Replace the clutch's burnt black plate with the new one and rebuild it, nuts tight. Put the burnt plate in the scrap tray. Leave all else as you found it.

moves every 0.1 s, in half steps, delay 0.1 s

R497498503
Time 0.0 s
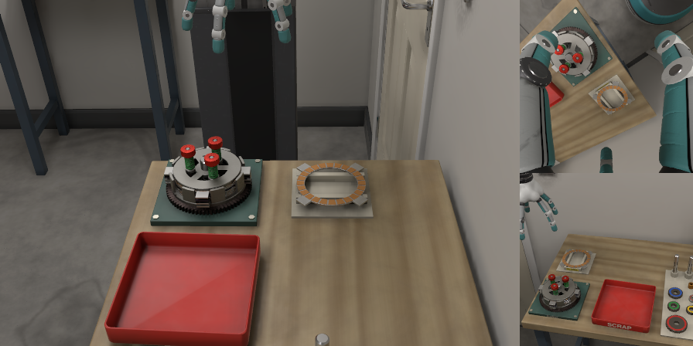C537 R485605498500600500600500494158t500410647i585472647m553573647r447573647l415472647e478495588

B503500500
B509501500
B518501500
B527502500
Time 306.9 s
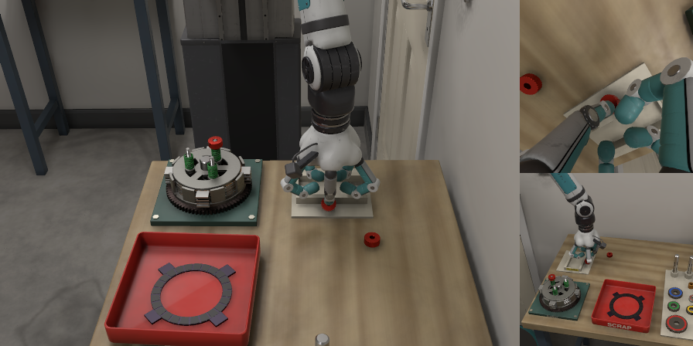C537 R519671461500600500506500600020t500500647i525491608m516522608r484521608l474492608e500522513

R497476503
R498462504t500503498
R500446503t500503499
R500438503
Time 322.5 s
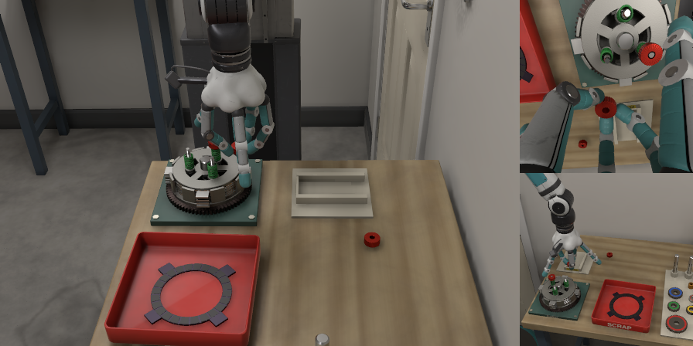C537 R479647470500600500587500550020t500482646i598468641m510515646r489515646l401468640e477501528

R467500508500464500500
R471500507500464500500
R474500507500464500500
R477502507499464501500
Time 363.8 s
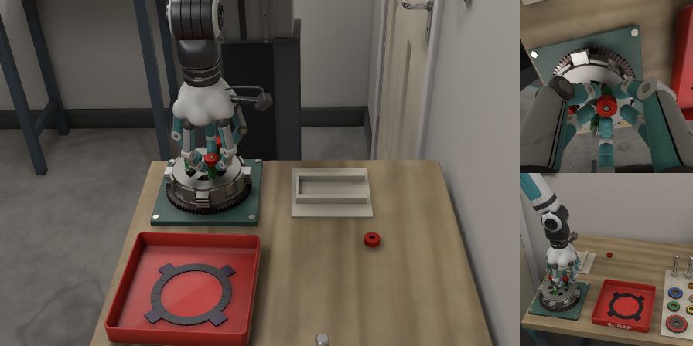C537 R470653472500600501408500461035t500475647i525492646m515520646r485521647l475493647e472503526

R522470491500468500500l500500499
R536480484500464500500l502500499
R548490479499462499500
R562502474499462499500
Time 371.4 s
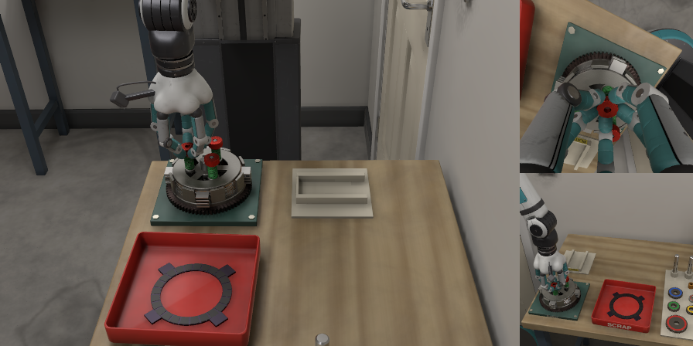C537 R459653478500600500555500584020t500484646i517495646m512515646r488514647l484494646e467502528

hold
R499502501500544500500
R499502501500590500500
R500502503500604500500
R500502503500606500500
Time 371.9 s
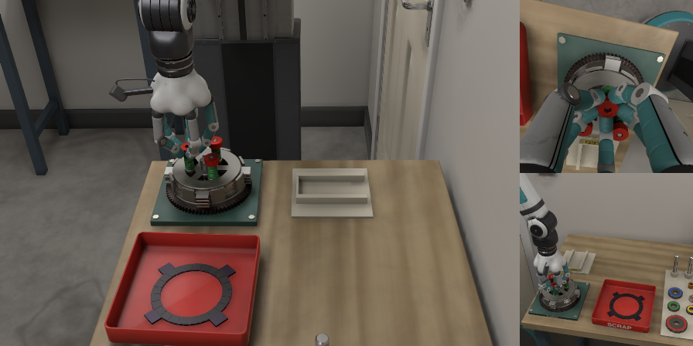C537 R459653478500600500584500554020t500484646i517494646m512515646r489515647l484495646e466502528

R500502503499608501500i480508488m479485485l517507489
R500502503499606501500
R501502501500606500500
R500502500500608500500
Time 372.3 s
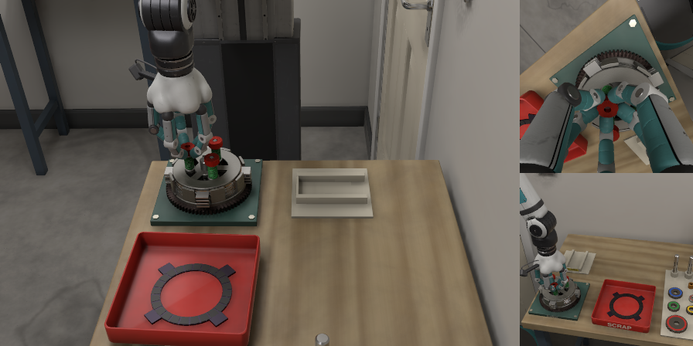C537 R459653479500600500597500478020t500483646i517494646m512515646r489515647l484495646e466502528

R500502500500608500500t500512493i480509487m478485484
R500502500500606500500
R500502500500606500500
R501502499500606500500
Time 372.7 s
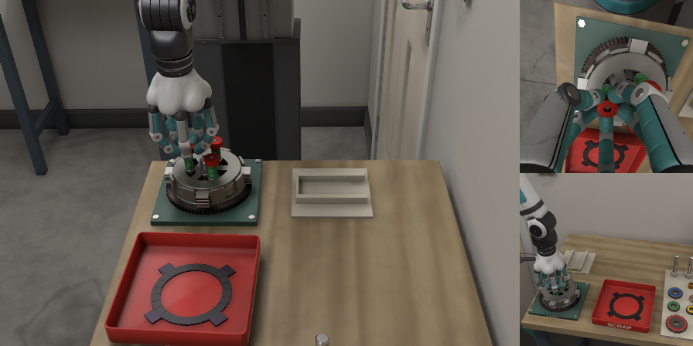C537 R459653479500600500560500420020t500483646i517494646m512515646r489514647l484495646e466502528

R501502499500606500500
R500502497499608501500
R499502499499608501500
R499502499499606499500
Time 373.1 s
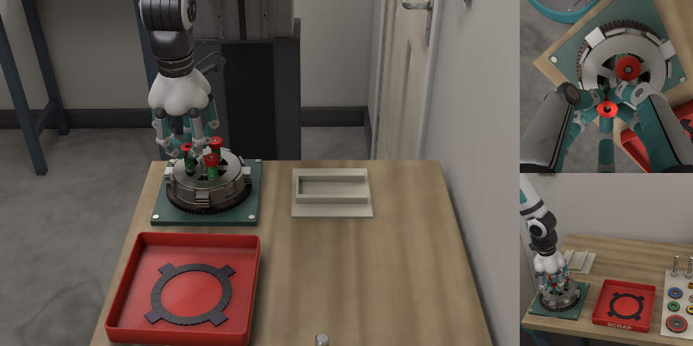C537 R459653479500600500475500403020t500483646i517494646m512515646r489514647l484495646e467502528

R499502499499606499500
R497500497500606500500t500512494i481510488r522484484
R497500497500606500500
R497502497499608501500
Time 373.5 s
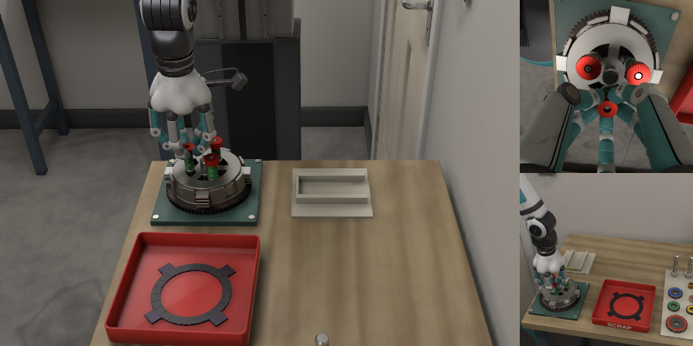C537 R459653479500600500419500441020t500483646i517494646m512515646r489514647l484495646e467502528

R497502497499608501500
R496500498499606499500
R496500498499606499500m478486484r522483483
R496502498500606500500
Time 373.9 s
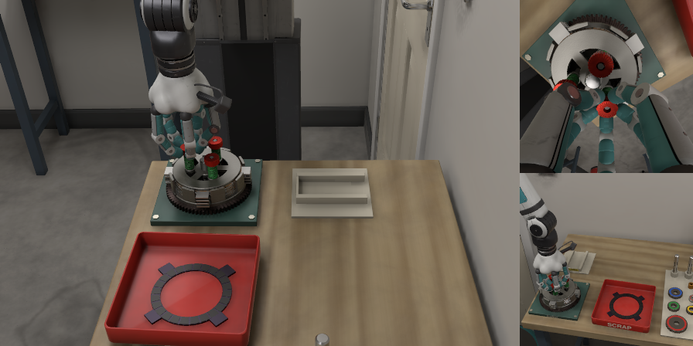C537 R459653479500600500401500517020t500483646i517494646m512515646r489515647l484495646e467502528

R497500500500606500500
R496500501499608501500
R496500501499606501500t500510495i483508490m482484486r518482485l516506491
R496500501500574500500t500505498i492504496m491493495r509492494l507503496
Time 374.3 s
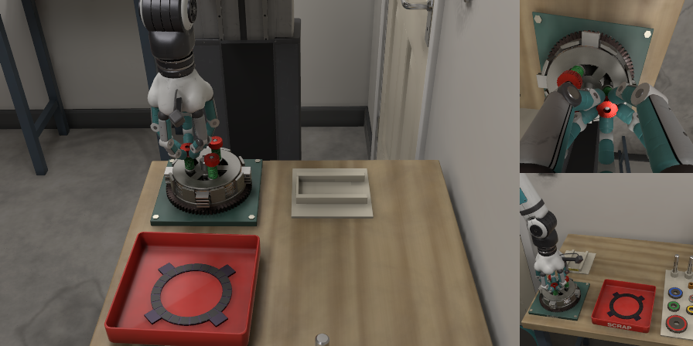C537 R459653479500600500452500588020t500483646i517494646m511515646r489515647l484495646e467502528

Rt500499500i500499500m500500501r501500500l501500500
R497500503i501500500m500501500r501501500l499500500
Ri501500500m500501500r501501500
R498502504500468500500t500499499i501500499m500501499r501501499l500500499
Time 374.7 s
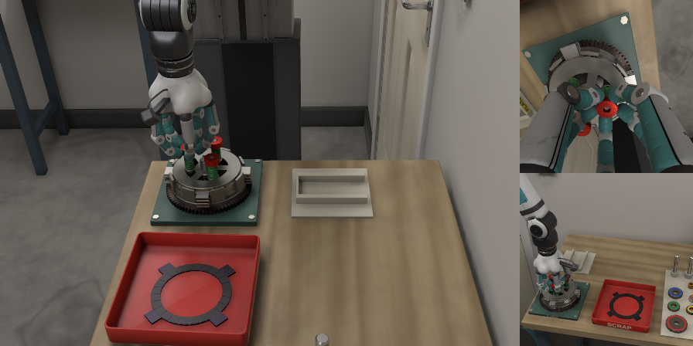C537 R459653479500600500473500596023t500482647i518494646m512516647r487516648l482494647e466502528

R498500504500426500500t500498499i502500499m501502499r500501499l499500499
R498498504500402500500t500496499i504499499m502503499r499503499l497500499
R497498503499396499500t500497500i504499500m502502500l497500499
R499498501499396499500i502499500m501501500r499502500
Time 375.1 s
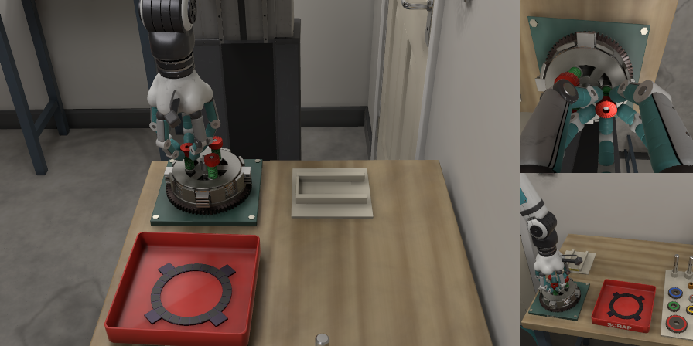C537 R459654479500600500426500567028t500478646i520493645m513518646r487518647l480493646e466502528

R499498501500396500500i500500501r499501500l499500501
R500498503500396500500i500500501
R500500503500396500500m500500501l500500501
R499500501500396500500
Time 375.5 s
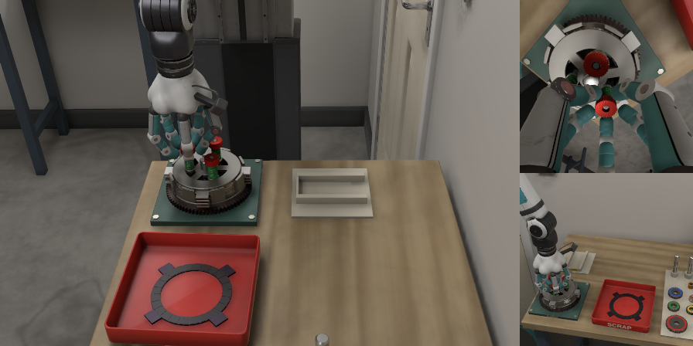C537 R459654479500600500400500494031t500477646i522493646m514519646r486519647l478493646e467502528

R499498501499396499500
R499498501499396499500
R497498503500396500500t500499500
R500498503500396500500
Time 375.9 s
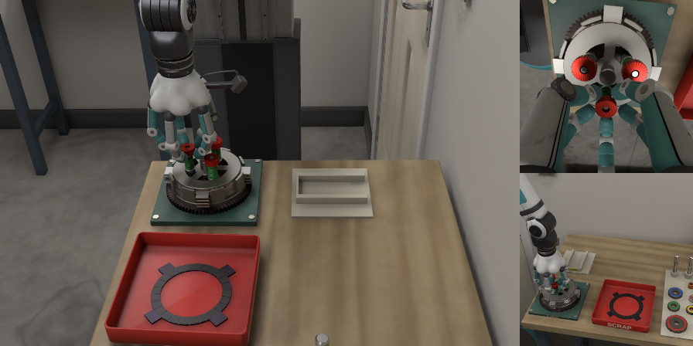C537 R459654479500600500435500424031t500477646i522493646m514519647r486519647l478493646e466502528

R500498503500396500500
R499500501500396500500
R499500501500396500500
R499498501500396500500
